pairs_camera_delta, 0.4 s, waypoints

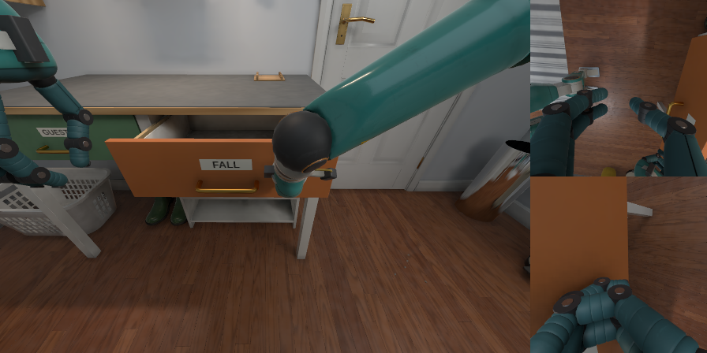R 43 25 454, 0 28 96, -1 96 -28, 0, tips 0 3 128, 12 -34 63, -12 -34 63. L -236 -14 219, 0 85 52, 0 -52 85, 27, tips 0 23 146, 12 -22 147, -12 -22 147. Base. Head 0 36. Camera 329, 0 -81 -59

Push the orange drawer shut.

R: position x=+1 y=-28 z=+38 rotation rx=-0.5 ry=+0.0 rz=+0.0 thumb thumb_x=+0 thumb_y=-3 thumb_z=+1 index index_x=+0 index_y=+29 index_z=-35 middle middle_x=+0 middle_y=+29 middle_z=-36 | L: position x=+0 y=+0 z=+1 rotation rx=-0.1 ry=+0.0 rz=+0.0 grip=+1 thumb thumb_x=+0 thumb_y=+0 thumb_z=+0 index index_x=+0 index_y=+0 index_z=+0 middle middle_x=+0 middle_y=+0 middle_z=+0 | base forward=+0 left=+0 turn_left=+0.0 | head pan=+0.1 tilt=+0.1
